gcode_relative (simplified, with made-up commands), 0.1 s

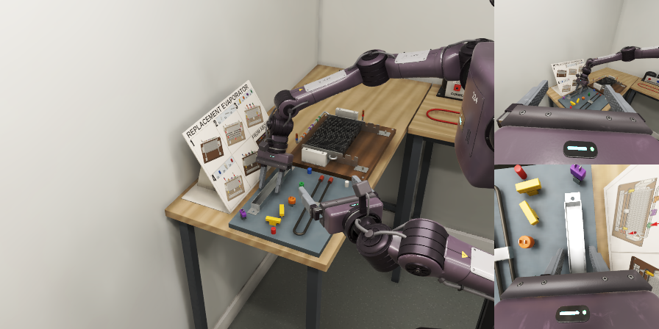R 647 -202 40, 14 39 -91, 94 -34 0, 48. L 457 275 403, 44 -90 -7, -90 -44 -2, 110. Base. Camera 467 1142 1045, 15 -82 -56, -99 -15 -5

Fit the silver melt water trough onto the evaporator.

G4 P0
